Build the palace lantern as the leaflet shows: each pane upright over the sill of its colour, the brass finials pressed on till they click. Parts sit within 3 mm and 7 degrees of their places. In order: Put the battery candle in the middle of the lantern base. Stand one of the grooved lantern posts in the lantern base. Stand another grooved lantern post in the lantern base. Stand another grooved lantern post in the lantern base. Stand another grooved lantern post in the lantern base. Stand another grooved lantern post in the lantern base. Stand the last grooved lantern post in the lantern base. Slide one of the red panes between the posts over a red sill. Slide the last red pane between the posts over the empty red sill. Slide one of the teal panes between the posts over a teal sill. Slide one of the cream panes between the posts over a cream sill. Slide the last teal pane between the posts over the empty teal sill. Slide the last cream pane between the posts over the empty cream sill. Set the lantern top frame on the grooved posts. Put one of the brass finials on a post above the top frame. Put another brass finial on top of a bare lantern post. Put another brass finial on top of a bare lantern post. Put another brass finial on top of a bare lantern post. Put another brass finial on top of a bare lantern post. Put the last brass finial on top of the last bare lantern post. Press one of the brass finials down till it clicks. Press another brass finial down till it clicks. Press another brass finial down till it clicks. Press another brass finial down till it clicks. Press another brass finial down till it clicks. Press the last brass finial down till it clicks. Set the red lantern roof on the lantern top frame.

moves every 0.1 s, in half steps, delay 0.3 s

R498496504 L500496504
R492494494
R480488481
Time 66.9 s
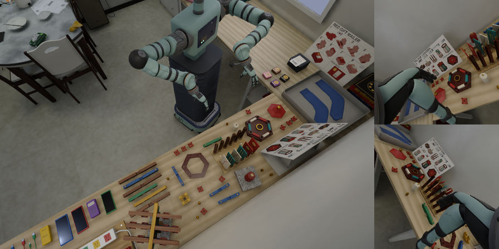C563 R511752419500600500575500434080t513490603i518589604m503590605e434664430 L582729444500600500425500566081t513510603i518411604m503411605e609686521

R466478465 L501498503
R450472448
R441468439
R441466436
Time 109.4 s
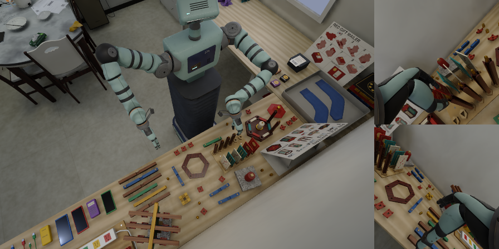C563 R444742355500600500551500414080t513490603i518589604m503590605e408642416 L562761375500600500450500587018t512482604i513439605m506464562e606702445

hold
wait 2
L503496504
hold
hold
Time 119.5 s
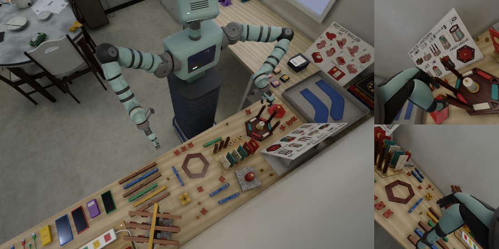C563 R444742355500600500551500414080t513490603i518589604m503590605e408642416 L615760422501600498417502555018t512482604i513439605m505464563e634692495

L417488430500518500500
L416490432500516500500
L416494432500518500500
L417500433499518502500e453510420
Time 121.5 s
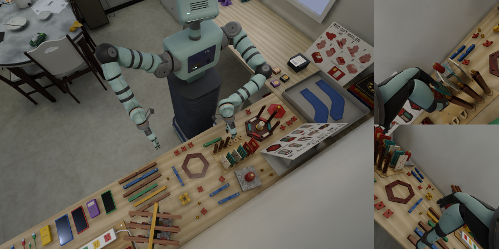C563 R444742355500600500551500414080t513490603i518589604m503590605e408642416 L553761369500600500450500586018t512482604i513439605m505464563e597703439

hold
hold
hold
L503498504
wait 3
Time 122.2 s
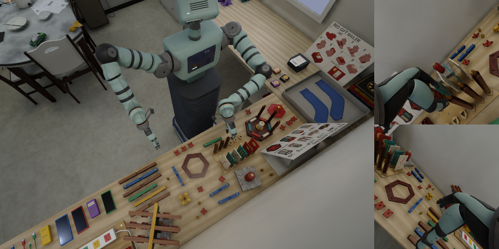C563 R444742355500600500551500414080t513490603i518589604m503590605e408642416 L553761369500600500450500586018t512482604i513439605m505464563e597703439

L502512505
L502530505
L500544504
L500548504
L501538503
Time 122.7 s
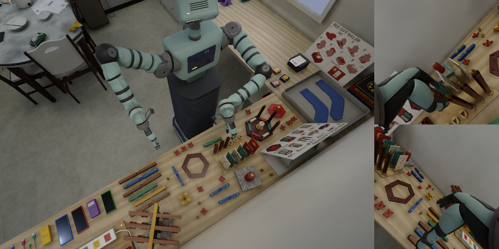C563 R443742355500600500551500414080t513490603i518589604m503590605e408642416 L553763370500600500450500586018t512482604i513439605m505464563e597704439

L501526503
L498512504
hold
L501496503
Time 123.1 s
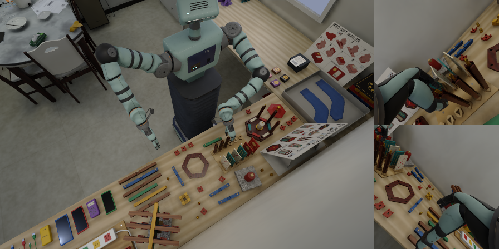C563 R444742355500600500551500414080t513490603i518589604m503590605e408642416 L553773370500600500450500586018t512482604i513439605m505464563e595710440

Lt500497500i500501500
Lt500495500i500504500
hold
Lt500496500
Lt500496500i500503500
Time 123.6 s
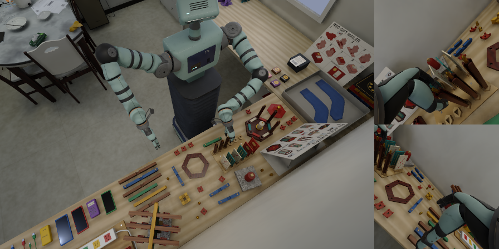C563 R443742355500600500551500414080t513490603i518589604m503590605e408642416 L553775370500600500450500586017t512481604i513439605m505464563e595711440

Li500503500
Lt500497500i500503500
Lt500496500i500504500
Lt500499500i500501500
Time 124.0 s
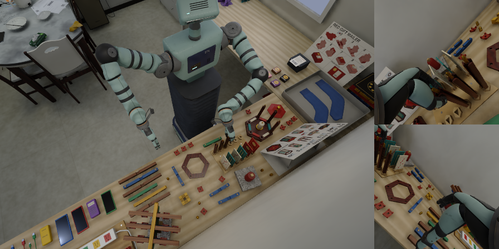C563 R444742355500600500551500414080t513490603i518589604m503590605e408642416 L553775370500600500450500586010t513476604i513443605m505464563e595711440

L501498503t501494498i501506498m500500498
Lt501489496i501511496m500500497
Lt501488496i501512496
Lt501487496m500500497
Lt501488496i502511497
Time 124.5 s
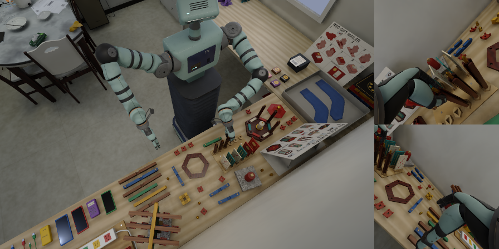C563 R444742355500600500551500414080t513490603i518589604m503590605e408642416 L553775370500600500450500586007t513474604i513446605m505464562e595711440

Lm500500497
hold
hold
L503470504m500500497e505478496
L509442505500504500500
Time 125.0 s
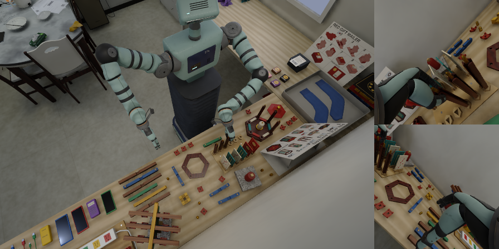C563 R444742355500600500551500414080t513490603i518589604m503590605e408642416 L553775370500600500450500586005t513472604i513446605m505463557e595712440

L529424508500508500500
L549414514500512500500
L563412517500516500500i502512496m500499499
L570414518500516500500
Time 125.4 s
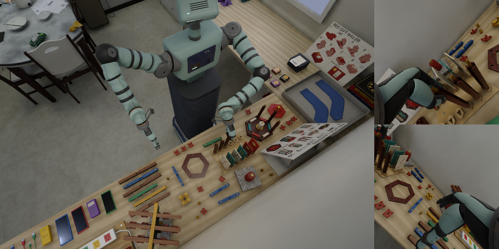C563 R443742355500600500551500414080t513490603i518589604m503590605e408642416 L554769370500600500451500587005t513472604i513446605m505463555e597707440

L571416518502516501500
L571418518503516499500
L574422518501516498500
L576428519500516500500
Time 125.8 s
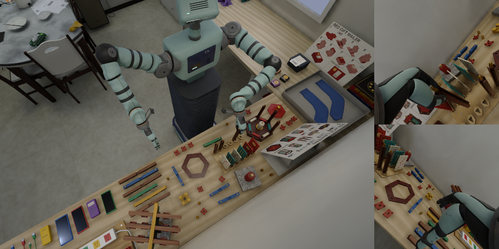C563 R444742355500600500551500414080t513490603i518589604m503590605e408642416 L567750373500600499460501592005t513472604i514446605m505463553e610696448

L576454519500514500500
L576490519500514500500
L571532518500514500500
L568566517500514500500
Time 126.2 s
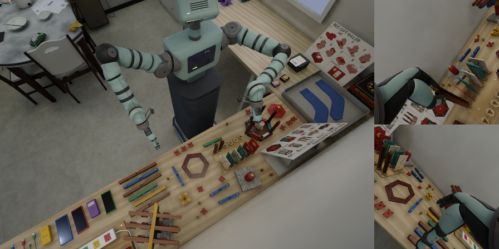C563 R443742355500600500551500414080t513490603i518589604m503590605e408642416 L585732377500600500474500597005t513472604i514446605m505462553e623687463

L568580517500514500500
L563582517500516500500
L561582518500516500500
L557582516500514500500e503538521
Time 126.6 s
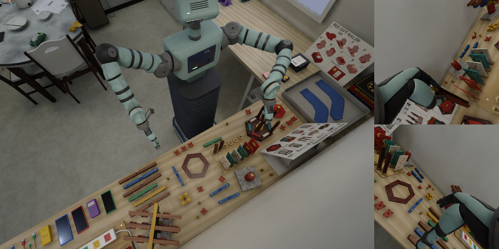C563 R444742355500600500551500414080t513490603i518589604m503590605e408642416 L599740380500600500483500599005t513472604i514446605m505462553e627692470

L546570512500512500500
L529552508498510499500
R499498502 L512526506
L503504504
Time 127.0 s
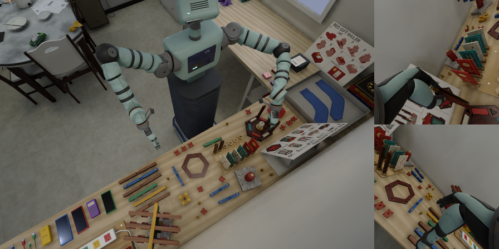C563 R444742355500600500551500414080t513490603i518589604m503590605e408642416 L613759383499600501495499600005t513472604i514446605m505462553e629702477

hold
hold
hold
hold
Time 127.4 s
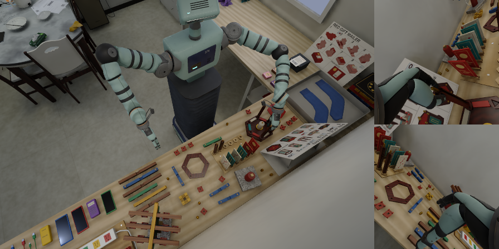C563 R444742355500600500551500414080t513490603i518589604m503590605e408642416 L617766384500600500499500600005t513472604i514446605m505462553e628706478

hold
L499496502
hold
hold
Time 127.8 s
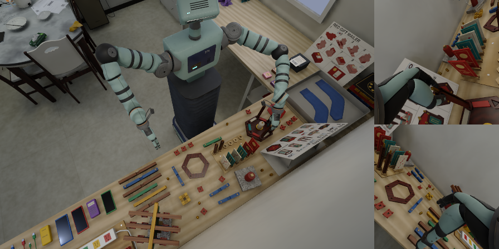C563 R444742355500600500551500414080t513490603i518589604m503590605e408642416 L617766384500600500499500600005t513472604i514446605m505462553e628706478

hold
hold
hold
L501500503
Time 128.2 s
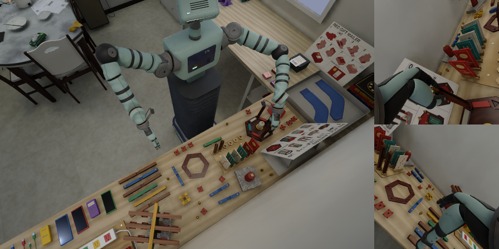C563 R444742355500600500551500414080t513490603i518589604m503590605e408642416 L617766384500600500499500600005t513472604i514446605m505462553e628706478

L502502505496502500500
L503504508
L502506505
L501506503
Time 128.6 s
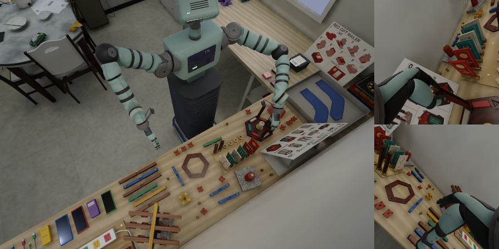C563 R444742355500600500551500414080t513490603i518589604m503590605e408642416 L617767384500600500500500600005t513472604i514446605m505462553e628706478

L499506502
L499508502498500499500
L499508502
L499506502
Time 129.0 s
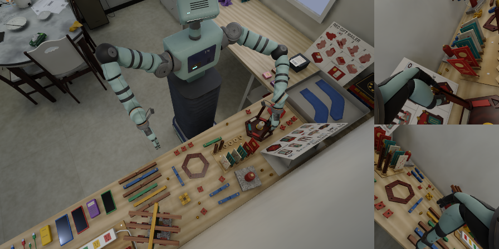C563 R444742355500600500551500414080t513490603i518589604m503590605e408642416 L618768384500600498500502600005t513472604i514446605m505462553e628708479

L501506503
L501504503
hold
hold
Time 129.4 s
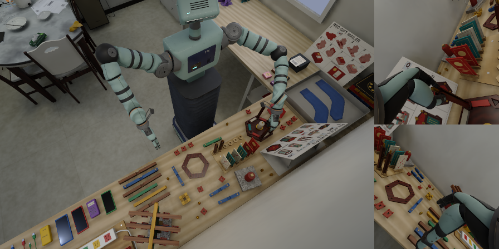C563 R444742355500600500551500414080t513490603i518589604m503590605e408642416 L617771384500600498500502600005t513472604i514446605m505462553e628709479

hold
L499498502t502489497i501512496m500500499
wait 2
Lt501491498i501509498
Lt500497499i500503499
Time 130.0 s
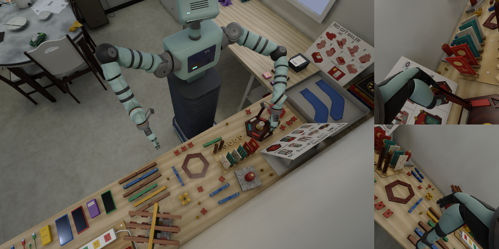C563 R444742355500600500551500414080t513490603i518589604m503590605e408642416 L617771384500600498500502600006t513472604i513447605m505462553e628709479

Lt500501500i500499500
Lt500501500
Lt500502500i501498500
Lt500502500
Li500498500
Lt500503500m500500502
Lt500503500m500500505
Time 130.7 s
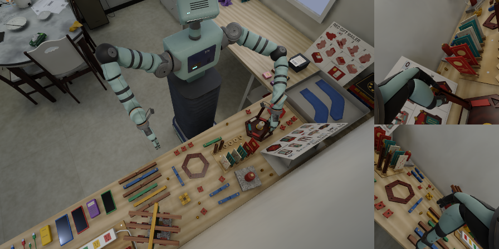C563 R444742355500600500551500414080t513490603i518589604m503590605e408642416 L617771384500600498500502600009t513475604i513444605m505462552e628709479

Lt500503500
Lm500500505
Lm500500505
Lm500500502
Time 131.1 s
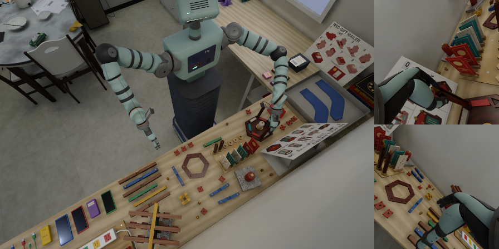C563 R444742355500600500551500414080t513490603i518589604m503590605e408642416 L617772384500600498500502600012t513477604i513443605m505463554e628710479

L499494502t500503500i500497500m500500502
L498474504
L498450504
L489434499500496500500m500501502
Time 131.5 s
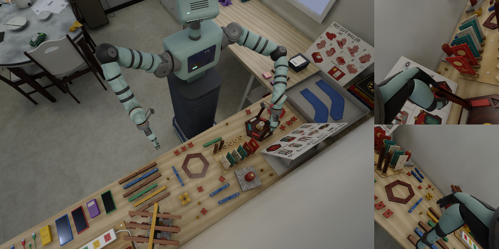C563 R444742355500600500551500414080t513490603i518589604m503590605e408642416 L617772384500600498500502600014t513479604i513442605m505463560e628710479

L471432494502490501500
L444448487502486501500
L418468481500482500500
L404480476500482500500
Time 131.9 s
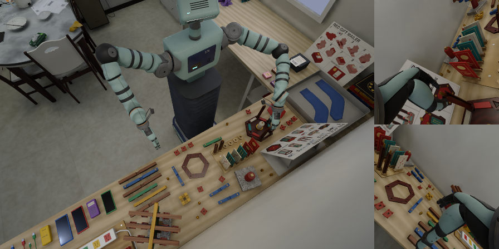C563 R444742355500600500551500414080t513490603i518589604m503590605e408642416 L616762384500600497499503600018t513482604i513440605m505463561e629705479

L401486474502482501500
L401492474502480501500
L402494477500480500500e457500431
L402500477499480502500
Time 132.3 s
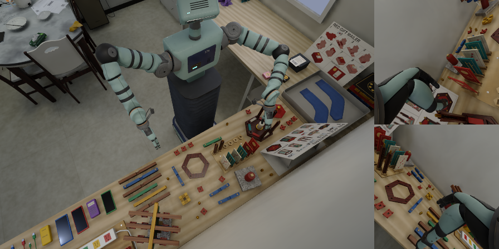C563 R444742355500600500551500414080t513490603i518589604m503590605e408642416 L600754379500600498486502599018t513482604i513439605m505464563e626702471

L402506477499480502500
L402510477502482501500
L404514476502482501500
L404518476500480500500
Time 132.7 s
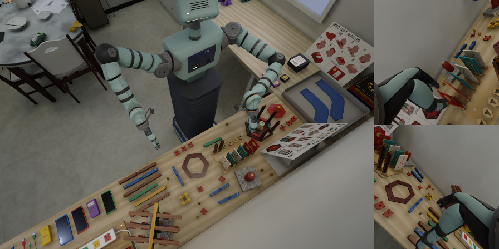C563 R444742355500600500551500414080t513490603i518589604m503590605e408642416 L578754373500600499471501596018t513482604i513439605m505464563e616703456

L410520479500482500500
L427516485500486500500
L446512491499488502500
L472506497
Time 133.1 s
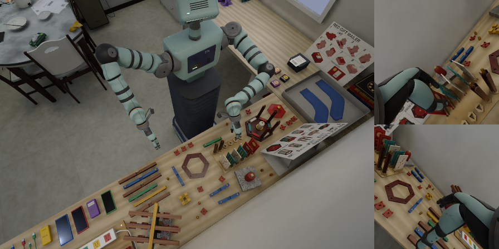C563 R444742355500600500551500414080t513490603i518589604m503590605e408642416 L556758367500600500457500590018t513482604i513439605m505464563e599706441

hold
hold
hold
hold
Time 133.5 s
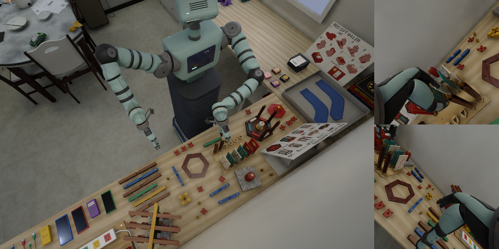C563 R443742355500600500551500414080t513490603i518589604m503590605e408642416 L543761364499600501450499586018t513482604i513439605m505464563e587708435

hold
hold
hold
hold
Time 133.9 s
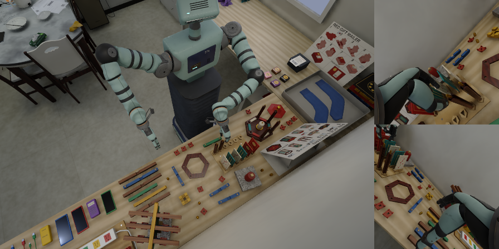C563 R444742355500600500551500414080t513490603i518589604m503590605e408642416 L544761364499600500450499586018t513482604i513439605m505464563e587708435

hold
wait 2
L502498501
hold
hold
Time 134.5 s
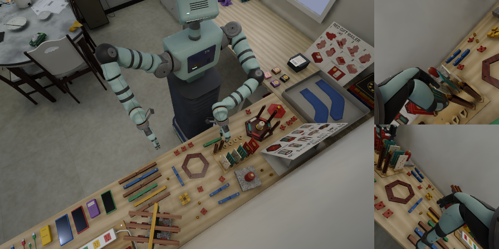C563 R444742355500600500551500414080t513490603i518589604m503590605e408642416 L544761364499600500450499587018t513482604i513439605m505464563e587708435

hold
L501512503
L501530503499500497500e489512499
L501544503e487518500
L499548502e487524503
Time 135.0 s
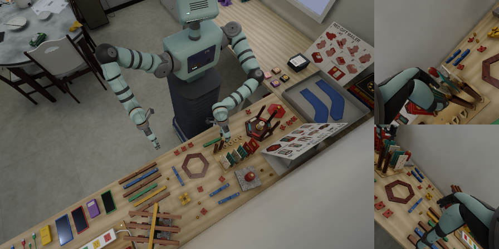C563 R444742355500600500551500414080t513490603i518589604m503590605e408642416 L544762364499600500450499587018t513482604i513439605m505464563e587708435

L501538503
L501524503
L500512504
hold
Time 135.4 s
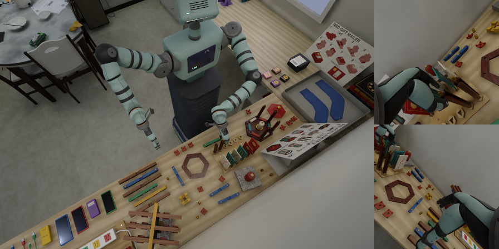C563 R443742355500600500551500414080t513490603i518589604m503590605e408642416 L544771364500600500450500587018t513482604i513439605m505464563e585713436

hold
Lt500498500i500502500
Lt500495500i500504500
hold
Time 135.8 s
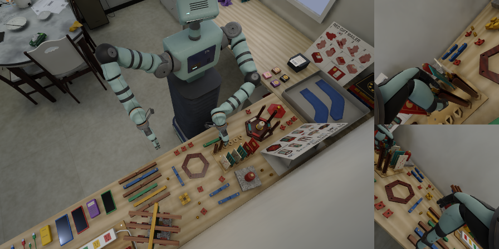C563 R444742355500600500551500414080t513490603i518589604m503590605e408642416 L544775364501600500450500587018t513482604i513439605m505464563e584715436

Lt500496500i500504500
Lt500496500i500504500
hold
Lt500497500i500504500
Lt500501500i500501500
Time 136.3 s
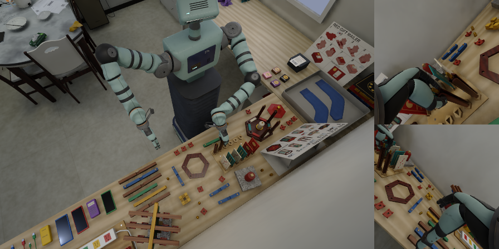C563 R444742355500600500551500414080t513490603i518589604m503590605e408642416 L544775364500600500450500587010t513477604i513444605m506464563e584715436

Lt500496499i500504499m500500499
Lt501490497i501509497m500500497
Lt501486496i501512496
Lt501488496i502511496m500500497
Lt501488496i502512496m500500497
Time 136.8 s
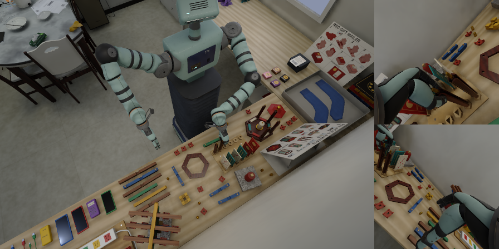C563 R444742355500600500551500414080t513490603i518589604m503590605e408642416 L544775364500600500450500587007t513475604i513447605m506464562e584715436

hold
Lm500500497
L501492503
L503474504
L507452508500502500500m500500498
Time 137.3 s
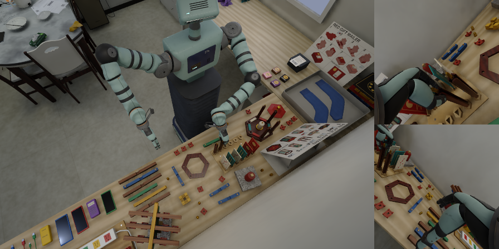C563 R444742355500600500551500414080t513490603i518589604m503590605e408642416 L544775364500600500450500587005t513474604i513448605m506464558e584715436

L524438523500510500500
L543432540500516500500
L557438551500516500500m500499498
L565446558500518500500e584464547
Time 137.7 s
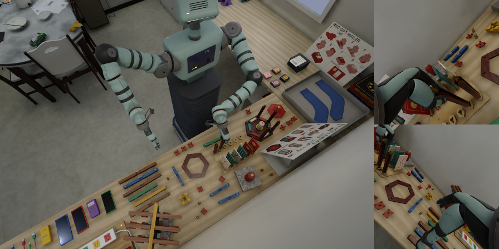C563 R443742355500600500551500414080t513490603i518589604m503590605e408642416 L545768365500600500451500587005t513473604i513448605m506464555e586712436

L568460564502518501500
L572474566502518501500
L574484567502518501500
L575492568502516501500
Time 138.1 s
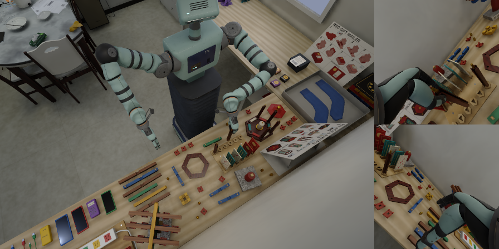C563 R444742355500600500551500414080t513490603i518589604m503590605e408642416 L558756376501600499464501593006t513473604i513448605m506463553e604705444

L576500570502516501500
L576506570500518500500
L574514567501518498500
L572524566503518499500
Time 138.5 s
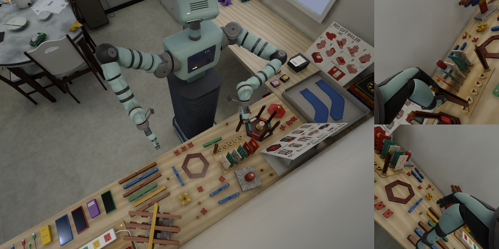C563 R444742355500600500551500414080t513490603i518589604m503590605e408642416 L574753391500600500476500597006t513473604i513448605m506463553e621702462

L569534562502516501500
L563540557500516500500
L547538544500514500500
L532532530500510500500
